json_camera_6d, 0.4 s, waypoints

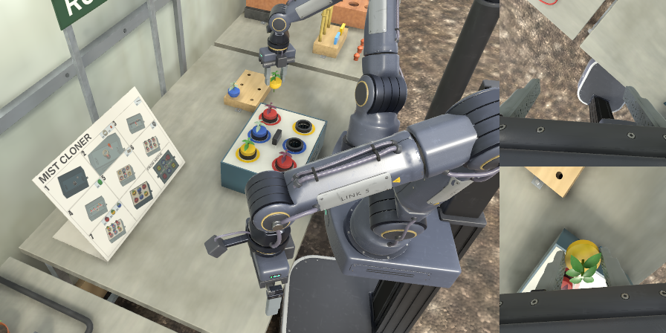R 86 -296 1448, -3 68 73, 94 -23 26, 45. L 25 205 775, -3 69 72, -22 -71 67, 110. Base. Camera 1025, 3 -69 -72
{"right": {"position": [0.086, -0.296, 1.448], "rotation": [-0.344, -0.691, 0.635, 0.938, -0.230, 0.258], "gripper": 0.045}, "left": {"position": [0.025, 0.205, 0.775], "rotation": [-0.974, 0.143, -0.174, -0.223, -0.705, 0.673], "gripper": 0.110}, "base": [0.000, 0.000, 0.000]}

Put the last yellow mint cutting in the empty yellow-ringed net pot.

{"right": {"position": [0.171, -0.200, 1.344], "rotation": [-0.161, -0.717, 0.679, 0.987, -0.099, 0.130], "gripper": 0.042}, "left": {"position": [0.025, 0.206, 0.775], "rotation": [-0.974, 0.142, -0.174, -0.223, -0.706, 0.672], "gripper": 0.110}, "base": [0.000, 0.000, 0.000]}
